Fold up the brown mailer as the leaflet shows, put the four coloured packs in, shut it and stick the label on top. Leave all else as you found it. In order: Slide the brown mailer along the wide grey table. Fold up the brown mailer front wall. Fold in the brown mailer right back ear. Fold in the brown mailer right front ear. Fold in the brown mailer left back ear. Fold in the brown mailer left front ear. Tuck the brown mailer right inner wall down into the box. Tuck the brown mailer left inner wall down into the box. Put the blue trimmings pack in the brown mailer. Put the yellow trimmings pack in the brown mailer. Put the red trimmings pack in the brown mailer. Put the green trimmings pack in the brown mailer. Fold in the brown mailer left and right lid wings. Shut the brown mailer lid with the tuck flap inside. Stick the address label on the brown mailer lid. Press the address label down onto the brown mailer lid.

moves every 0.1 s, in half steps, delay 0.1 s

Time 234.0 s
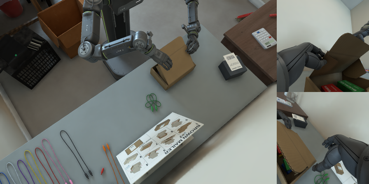C571 R540735377518598497588483456071t513498604i518581605m503581605r489581602l477580590e442725388 L578756407442525422459573554000t513461602i520450606m503449606r489449603l477455592e594760527

R566488557521510504500t500499500i500501500r500501500l499502499e559432496
R578494568533522494500i500501500m500501500r500501500e561438502 Lm503514494e500500497
R583500572537526488500r500501500l499503499e566462506 Lm504512495r501505498
R585506573537528488500t500499500i500501500m500501500r500502500e572488509
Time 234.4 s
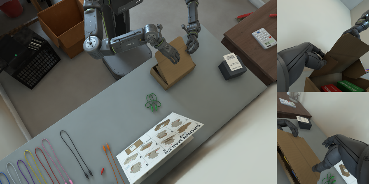C571 R552734388517598510584490447073t513497604i518582605m503582605r489582602l477581590e452715388 L578756407442525422459574554000t512462602i519451606m501450606r489449603l477456592e594760527

R581508571537526488500r500501500e574506512 Li497520491m502514493
R556506550527518491500e556508512
R528502529e525504506
Re513502503 Lt503473483i497519491m504512494
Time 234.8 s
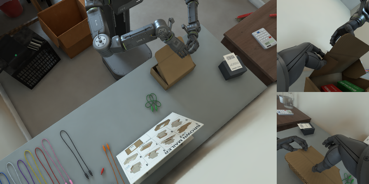C571 R562735398523594523577496437075t512496604i518583605m503583605r489583602l476583588e461715389 L578756407442525422459574554000t512462602i520451606m500450605r489449603l477456592e594759527

hold
hold
Li499522489m502515492r500504499
hold
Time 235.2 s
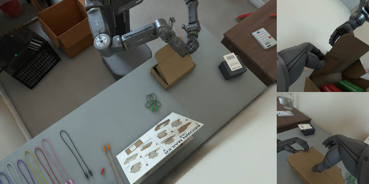C571 R563735399524594524577497436075t512496604i518583605m503583605r489583602l476583588e462715390 L578756407442525422459573554000t512462602i517451606m502450606r489449603l477456592e594760527

hold
R497500497 Li498520490m504512494
hold
hold
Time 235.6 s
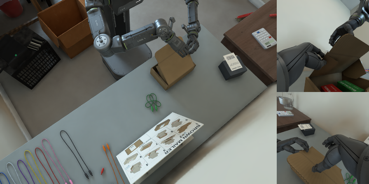C571 R563735398524594524577496436075t512496604i518583605m503583605r489583602l476583588e462715390 L578756407442525422459573554000t512462602i519452606m500451605r488449603l477456592e594760527

Li497518492m503513493r501505499
hold
Li497519491m503514493
Lt503473483i500523488r501506498
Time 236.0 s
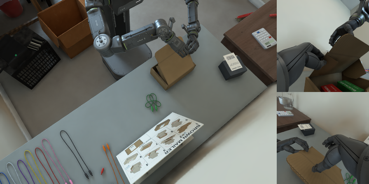C571 R563735398524594524577496436075t512496604i518583605m503583605r489583602l476583588e462715390 L578756407442525422459573554000t512462602i517451606m502450605r488449604l477456592e594760527

R496508501501500502500 Li499522489
R488524504504498505500 Li496517492m501516491
R482538509506496508500t500499500i500501500m500501500r500501500l500501500
R481548515506498508500 Lm501514492
